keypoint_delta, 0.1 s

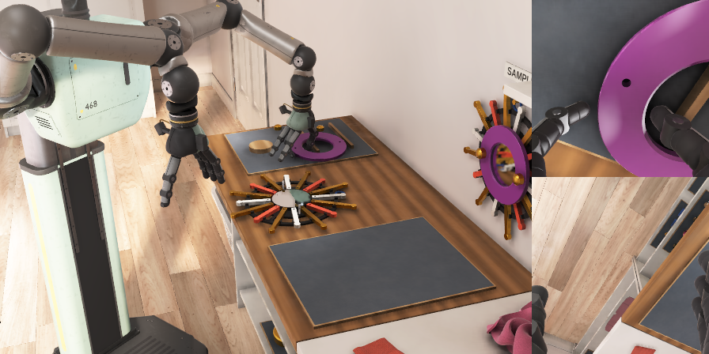R -194 671 1358, 0 100 0, 63 0 77, 126, tips 0 -75 145, 23 74 147, 0 74 147, -23 74 147. L 74 908 2076, -4 100 8, 79 -2 62, 53, tips 0 36 145, 23 -102 129, 0 -35 147, -23 -102 129. Base. Camera 939, -2 43 90, 100 4 0

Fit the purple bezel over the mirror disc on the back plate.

R500500500500500500500500500 L501500499497500497504500503t500496500i500500500m500503500r500500500 B500500500
